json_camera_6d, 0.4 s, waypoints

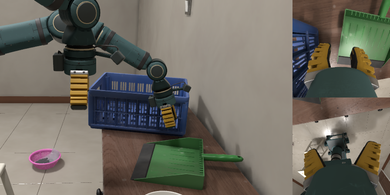R -151 5 681, -6 95 32, 15 32 -93, 87. L 91 84 1073, 28 93 25, -16 30 -94, 49. Camera 522, 6 -95 -32
{"right": {"position": [-0.151, 0.005, 0.681], "rotation": [0.987, 0.004, 0.161, 0.151, 0.323, -0.934], "gripper": 0.087}, "left": {"position": [0.091, 0.084, 1.073], "rotation": [0.947, -0.225, -0.231, -0.158, 0.300, -0.941], "gripper": 0.049}}

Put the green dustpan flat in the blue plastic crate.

{"right": {"position": [-0.151, 0.005, 0.681], "rotation": [0.987, 0.004, 0.161, 0.151, 0.323, -0.934], "gripper": 0.087}, "left": {"position": [0.090, 0.106, 1.082], "rotation": [0.944, -0.232, -0.235, -0.158, 0.308, -0.938], "gripper": 0.048}}
